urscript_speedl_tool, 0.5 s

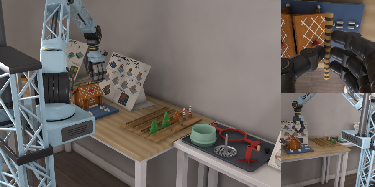R -263 711 2136, 4 100 -5, 69 -7 -72, 6, tips 0 -16 175, 30 13 178, 0 13 178, -30 14 178. Camera 908, 0 35 94, 100 -1 0

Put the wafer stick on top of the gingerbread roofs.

speedl(in_tool([-0.030, -0.116, 0.024, 0.00, 0.00, 0.00]), a=5)
rq_move(255)
set_thumb([0.000, 0.000, 0.000])
set_index([0.000, 0.000, 0.000])
set_middle([0.000, 0.000, 0.000])
set_ring([0.000, 0.000, 0.000])
